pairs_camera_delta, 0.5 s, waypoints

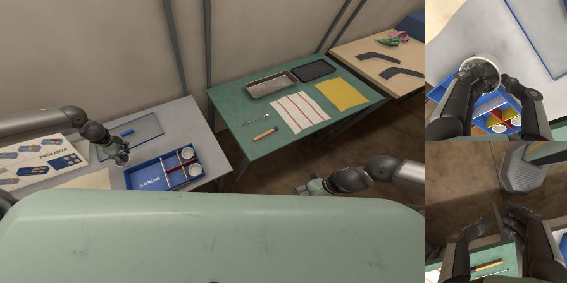R 405 237 647, -14 51 85, -94 20 -27, 21, tips 0 -20 144, 23 19 146, 0 19 146, -23 19 147. L -457 68 750, 0 47 88, 28 -85 45, 1, tips 0 16 144, 23 -11 148, 0 -2 144, -23 -15 147. Base. Camera 823, 0 -47 -88

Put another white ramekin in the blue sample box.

R: position x=+0 y=+0 z=+0 rotation rx=+0.0 ry=-0.1 rz=+0.0 grip=+1 thumb thumb_x=+0 thumb_y=+0 thumb_z=+0 index index_x=+0 index_y=-1 index_z=+0 middle middle_x=+0 middle_y=+0 middle_z=+0 ring ring_x=+0 ring_y=+0 ring_z=+0 | L: position x=+182 y=+46 z=-20 rotation rx=-0.3 ry=+1.4 rz=+2.1 grip=+1 thumb thumb_x=+0 thumb_y=-11 thumb_z=-4 index index_x=+0 index_y=+12 index_z=-5 middle middle_x=+0 middle_y=+1 middle_z=+0 ring ring_x=+0 ring_y=+8 ring_z=-3
